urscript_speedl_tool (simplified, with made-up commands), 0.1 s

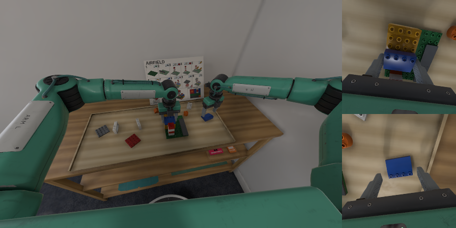R 238 511 501, -1 100 0, 90 1 45, 78. L -9 504 435, 0 100 1, 99 0 17, 64. Base. Camera 569, 0 72 69, 100 0 0

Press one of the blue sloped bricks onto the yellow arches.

right: speedl(in_tool([0.004, 0.001, 0.003, 0.00, 0.00, 0.00]), a=5)
right: rq_move(73)
left: speedl(in_tool([0.004, 0.001, 0.003, 0.00, 0.00, 0.00]), a=5)
left: rq_move(135)
set_base([0.000, 0.000, 0.00])
